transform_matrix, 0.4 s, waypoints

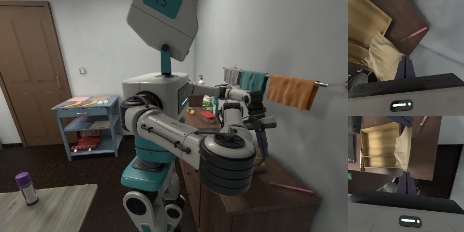R 353 -25 166, 8 34 -94, 30 -90 -30, 2. L 504 47 165, 26 -29 -92, 89 -30 35, 2. Base. Camera 291 -664 588, -26 90 -35, 96 27 -2
right matrix: 0.950 0.302 0.079 0.353 0.259 -0.904 0.340 -0.025 0.174 -0.302 -0.937 0.166; gripper: 0.002
left matrix: 0.374 0.890 0.261 0.504 0.910 -0.298 -0.287 0.047 -0.178 0.345 -0.921 0.165; gripper: 0.002
base: 0.000 0.000 0.000

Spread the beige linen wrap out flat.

right matrix: 0.950 0.301 0.079 0.367 0.258 -0.904 0.340 -0.058 0.173 -0.303 -0.937 0.138; gripper: 0.000
left matrix: 0.409 0.874 0.265 0.518 0.900 -0.338 -0.275 0.015 -0.151 0.350 -0.924 0.138; gripper: 0.001
base: 0.000 0.000 0.001
